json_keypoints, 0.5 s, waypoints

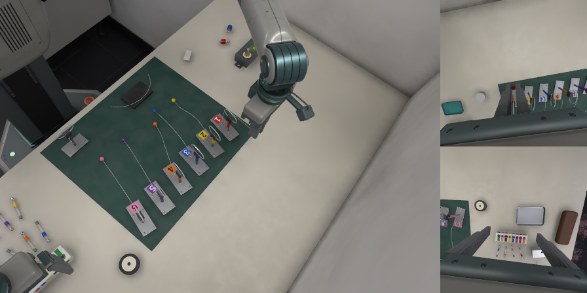R 670 -272 149, 0 0 -100, 0 -100 0, 128. L 724 311 137, 0 -1 -100, 6 -100 1, 11. Camera 880 -82 869, -23 36 -90, 72 69 9
{"right": {"points": [669.9, -272.0, 269.2, 669.7, -198.1, 149.1, 669.6, -346.1, 149.2]}, "left": {"points": [724.2, 311.6, 257.0, 725.0, 295.3, 137.1, 723.1, 326.6, 136.9]}}

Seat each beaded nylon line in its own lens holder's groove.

{"right": {"points": [669.5, -271.8, 269.7, 669.5, -197.9, 149.6, 669.4, -345.9, 149.7]}, "left": {"points": [719.0, 311.4, 191.3, 720.2, 295.6, 71.3, 718.3, 325.9, 71.2]}}
